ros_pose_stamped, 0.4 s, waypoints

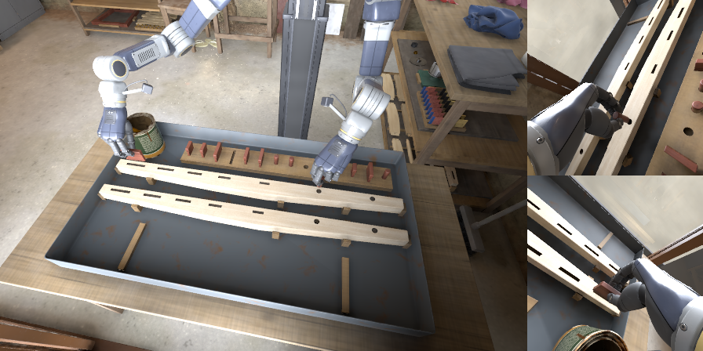R 490 -476 126, 0 1 -100, 100 6 0, 7, tips 15 37 124, 23 59 125, 6 59 125, -10 43 56, -22 41 51. L 492 117 126, 0 0 -100, -82 57 0, 9, tips 15 -35 124, 24 -59 125, 6 -60 125, -10 -42 56, -22 -42 51. Base. Camera 966 38 744, -58 -11 -80, -18 98 -1
right_pose: {position: {x: 0.4895, y: -0.4757, z: 0.1259}, orientation: {x: -0.685, y: -0.728, z: -0.002, w: 0.003}}
right_gripper: {position: 0.0074}
right_thumb: {thumb_x: 0.0149, thumb_y: 0.0365, thumb_z: 0.1243}
right_index: {index_x: 0.0228, index_y: 0.0593, index_z: 0.1252}
right_middle: {middle_x: 0.0059, middle_y: 0.0586, middle_z: 0.1251}
right_ring: {ring_x: -0.0101, ring_y: 0.0433, ring_z: 0.0558}
right_little: {little_x: -0.0218, little_y: 0.0414, little_z: 0.0512}
left_pose: {position: {x: 0.4917, y: 0.1166, z: 0.1260}, orientation: {x: 0.461, y: -0.887, z: 0.000, w: 0.000}}
left_gripper: {position: 0.0091}
left_thumb: {thumb_x: 0.0154, thumb_y: -0.0354, thumb_z: 0.1237}
left_index: {index_x: 0.0238, index_y: -0.0587, index_z: 0.1249}
left_middle: {middle_x: 0.0060, middle_y: -0.0601, middle_z: 0.1250}
left_ring: {ring_x: -0.0103, ring_y: -0.0419, ring_z: 0.0563}
left_little: {little_x: -0.0218, little_y: -0.0416, little_z: 0.0513}
base: {forward: 0.0000, left: 0.0000, turn_left: 0.000}

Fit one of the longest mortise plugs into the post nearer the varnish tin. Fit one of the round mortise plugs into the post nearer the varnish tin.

right_pose: {position: {x: 0.4942, y: -0.4859, z: 0.1255}, orientation: {x: -0.708, y: -0.706, z: -0.001, w: -0.001}}
right_gripper: {position: 0.0000}
right_thumb: {thumb_x: 0.0162, thumb_y: 0.0492, thumb_z: 0.1199}
right_index: {index_x: 0.0225, index_y: 0.0534, index_z: 0.1233}
right_middle: {middle_x: 0.0055, middle_y: 0.0526, middle_z: 0.1229}
right_ring: {ring_x: -0.0104, ring_y: 0.0428, ring_z: 0.0559}
right_little: {little_x: -0.0213, little_y: 0.0410, little_z: 0.0516}
left_pose: {position: {x: 0.4953, y: 0.1180, z: 0.1258}, orientation: {x: 0.461, y: -0.887, z: 0.001, w: -0.001}}
left_gripper: {position: 0.0000}
left_thumb: {thumb_x: 0.0163, thumb_y: -0.0459, thumb_z: 0.1203}
left_index: {index_x: 0.0227, index_y: -0.0538, index_z: 0.1233}
left_middle: {middle_x: 0.0059, middle_y: -0.0550, middle_z: 0.1231}
left_ring: {ring_x: -0.0100, ring_y: -0.0418, ring_z: 0.0564}
left_little: {little_x: -0.0211, little_y: -0.0407, little_z: 0.0520}
